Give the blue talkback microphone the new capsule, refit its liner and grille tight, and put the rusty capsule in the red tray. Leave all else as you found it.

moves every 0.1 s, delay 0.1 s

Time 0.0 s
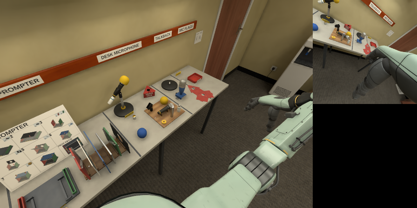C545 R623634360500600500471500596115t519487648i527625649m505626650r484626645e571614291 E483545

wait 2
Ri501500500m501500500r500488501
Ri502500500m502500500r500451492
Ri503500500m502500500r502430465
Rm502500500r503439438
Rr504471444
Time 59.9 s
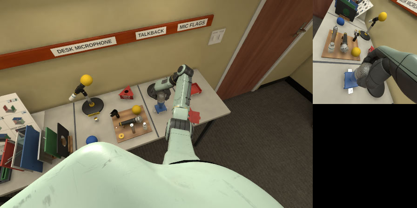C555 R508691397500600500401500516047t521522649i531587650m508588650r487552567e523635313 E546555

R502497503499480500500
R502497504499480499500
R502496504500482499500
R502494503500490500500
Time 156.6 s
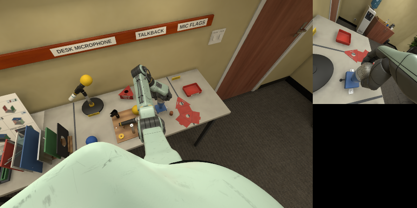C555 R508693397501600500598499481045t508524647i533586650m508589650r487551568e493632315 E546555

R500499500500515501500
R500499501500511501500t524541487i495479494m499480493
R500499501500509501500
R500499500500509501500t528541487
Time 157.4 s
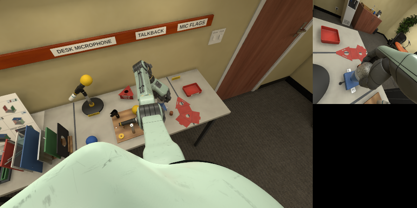C555 R508692397500600501591500458046t514523648i533586650m508589650r487551568e493624322 E546555

R500500499500500500500
hold
Rt523543485i494479494
R500500500
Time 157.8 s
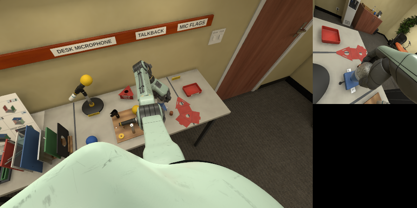C555 R508692397500600500592500460046t515523648i533587650m508589650r487551568e494624322 E546555

hold
Rt518539488i496480495m499480493
Rt510518497i497491498m500491497
Rt500499500i500499500m500499500
R500499500500503500500i500501500m500501500
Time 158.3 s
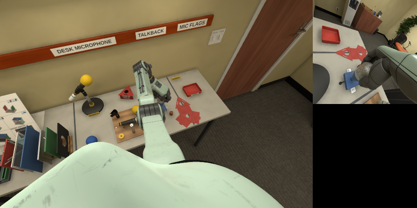C555 R508692398500600500592500460047t514522648i533587650m508590650r487551568e493624322 E546555

R500499499500502500500t501499500
Ri500501500m500501500
R500500499500500500500t501499500i499502500m500501500
Rt502495500i499505500m500505500r500499502
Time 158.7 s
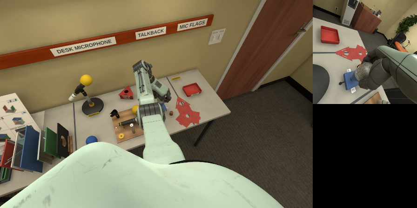C555 R508692397500600500591500459052t514520648i533589650m508592650r487551568e493624322 E546555

Rt504492500i498510500m500508500r500498506
R500498500500497500500t505492500i499510500m500509500r500499506
R500497500500492500500t503496500i499505500m500505500r500499507
R500496500500488500500t502500500m500501500r500499506
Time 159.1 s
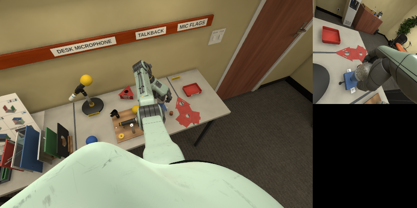C555 R508692397500600500593500462069t518512648i532599650m508600650r487550573e493625321 E546555

R500495500500484500500m500498499r500499505
R500493499500482500500
R500491499500482500500m500499500
R500489500500482500500r500500501
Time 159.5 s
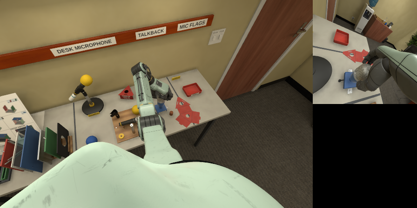C555 R508688397500600500600500490067t519513648i531599650m508599649r487549579e494636312 E546555

R501488500501483500500
R500486500501488500500
R500485500
R502480498501498500500
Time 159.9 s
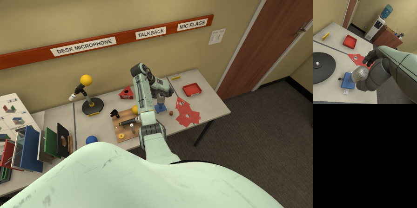C555 R508683397500600501600500508067t519513648i531599650m508599650r487549580e495640307 E546555

R504474497502497500500
R510472492504495500500
R516472487505493501500
R522479481506492502500
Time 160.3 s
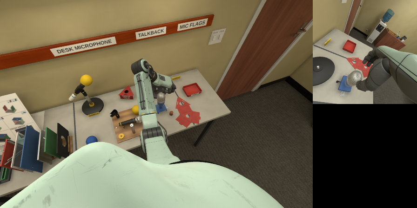C555 R511672395499600506599500515067t519513648i531599650m508599650r487549580e496642304 E546555

R529495477508489502500
R531514476509487502500
R525531480510487503500
R518542485510487504500
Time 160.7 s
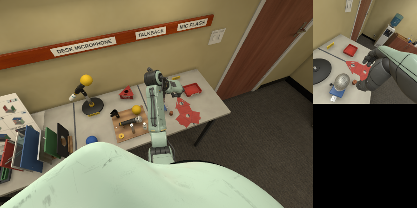C555 R524674385492598519594500535067t519513648i531599650m508599650r487549580e506656282 E546555

R511546490510487504500
R507546493509487504500
R505543496508489504500
R504539498507491504500
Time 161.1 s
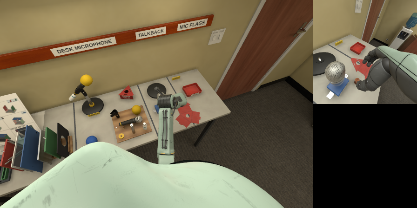C555 R527692382483594528586500551067t519513648i531599650m508599650r487549580e509662266 E546555

R502535498506493503500
R501530499504495503500
R500525500503496502500
R501520499502497501500
